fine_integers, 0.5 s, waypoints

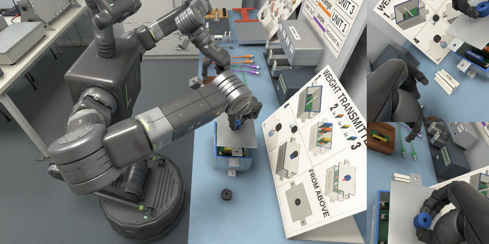R 494 -181 165, 0 2 -100, 48 88 2, 19, tips 15 28 124, 24 64 125, 5 62 125, -11 43 56, -22 41 51. L 428 25 172, 0 0 -100, -97 25 0, 43, tips 15 -7 124, 15 -86 126, 6 -44 74, -10 -40 66, -22 -39 59. Base. Camera 429 -681 669, -13 69 -71, 99 13 -6
49433,-18054,16507,-7706,-30450,-310,1936,1523,2843,12439,2362,6398,12516,544,6160,12495,-1058,4303,5620,-2203,4138,5101,42771,2537,17249,19209,-24850,-51,4308,1462,-681,12412,1465,-8624,12550,614,-4352,7388,-1001,-4011,6602,-2167,-3937,5936,0,0,0

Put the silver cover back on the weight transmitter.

48968,-16605,14849,-7713,-30435,-342,521,1764,4725,11887,2220,5240,12129,643,5777,12320,-1079,4330,5609,-2129,4058,5179,42796,2539,17296,19225,-24838,-100,4332,1457,-694,12413,1466,-8712,12550,616,-4334,7307,-1006,-4008,6572,-2096,-3938,5870,0,-22,-3
